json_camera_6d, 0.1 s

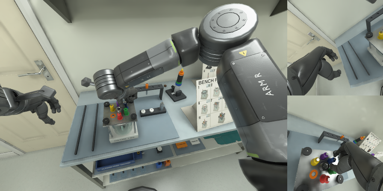R -85 39 538, 1 73 69, 31 -66 69, 15, tips 15 25 124, 15 68 126, 7 42 73, -10 39 65, -21 39 59. L -337 76 427, -1 73 68, 30 66 -69, 40, tips 15 -19 124, 24 -74 126, 6 -74 125, -10 -40 66, -21 -39 59. Base. Head -13 41. Camera 1405, 1 -73 -68
{"right": {"position": [-0.085, 0.039, 0.538], "rotation": [-0.952, -0.207, 0.226, 0.306, -0.655, 0.691], "gripper": 0.015, "thumb": [0.015, 0.025, 0.124], "index": [0.015, 0.068, 0.126], "middle": [0.007, 0.042, 0.073], "ring": [-0.010, 0.039, 0.065], "little": [-0.021, 0.039, 0.059]}, "left": {"position": [-0.337, 0.076, 0.427], "rotation": [0.955, -0.194, 0.225, 0.296, 0.657, -0.693], "gripper": 0.040, "thumb": [0.015, -0.019, 0.124], "index": [0.024, -0.074, 0.126], "middle": [0.006, -0.074, 0.125], "ring": [-0.010, -0.040, 0.066], "little": [-0.021, -0.039, 0.059]}, "base": [0.000, 0.000, 0.000], "head": [-0.220, 0.721]}

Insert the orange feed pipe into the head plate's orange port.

{"right": {"position": [-0.084, 0.028, 0.528], "rotation": [-0.952, -0.207, 0.226, 0.306, -0.655, 0.691], "gripper": 0.015, "thumb": [0.015, 0.025, 0.124], "index": [0.015, 0.067, 0.126], "middle": [0.007, 0.042, 0.073], "ring": [-0.010, 0.040, 0.065], "little": [-0.021, 0.039, 0.060]}, "left": {"position": [-0.337, 0.076, 0.427], "rotation": [0.955, -0.194, 0.225, 0.297, 0.657, -0.693], "gripper": 0.040, "thumb": [0.015, -0.019, 0.124], "index": [0.024, -0.074, 0.126], "middle": [0.006, -0.074, 0.125], "ring": [-0.010, -0.040, 0.066], "little": [-0.021, -0.039, 0.059]}, "base": [0.000, 0.000, 0.000], "head": [-0.217, 0.721]}
